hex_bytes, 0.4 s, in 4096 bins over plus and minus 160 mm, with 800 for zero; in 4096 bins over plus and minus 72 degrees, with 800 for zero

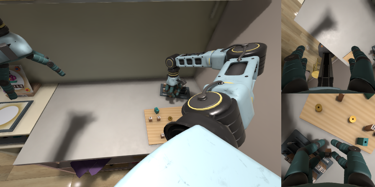R 216 557 478, 16 95 -25, -84 -1 -55, 13, tips 19 -15 131, 19 14 131, -19 16 131, -19 -15 131. L -320 232 254, 0 100 0, 68 0 74, 112, tips 19 66 131, 19 -66 131, -19 -66 131, -19 66 131. Base. Camera 1457, 0 76 65, 100 0 0

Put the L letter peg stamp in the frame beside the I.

8195D080188A80162DE0D8008008008008008008007F4804800800800800800800800800800000800800800800800800800800800800800800800800800
